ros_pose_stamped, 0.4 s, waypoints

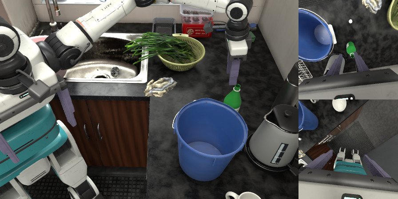R 301 46 410, 0 0 -100, 0 -100 0, 128. L 402 667 273, 9 10 -99, -68 73 1, 48. Camera 706 -15 889, -50 47 -73, 69 73 0
right_pose: {position: {x: 0.3014, y: 0.0459, z: 0.4102}, orientation: {x: -1.000, y: 0.000, z: -0.001, w: 0.001}}
right_gripper: {position: 0.1280}
left_pose: {position: {x: 0.4019, y: 0.6673, z: 0.2731}, orientation: {x: -0.365, y: 0.928, z: 0.029, w: 0.062}}
left_gripper: {position: 0.0480}

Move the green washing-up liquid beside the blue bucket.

right_pose: {position: {x: 0.3013, y: 0.0457, z: 0.4103}, orientation: {x: -1.000, y: 0.000, z: 0.000, w: 0.001}}
left_pose: {position: {x: 0.4158, y: 0.7085, z: 0.2513}, orientation: {x: -0.419, y: 0.904, z: 0.038, w: 0.079}}
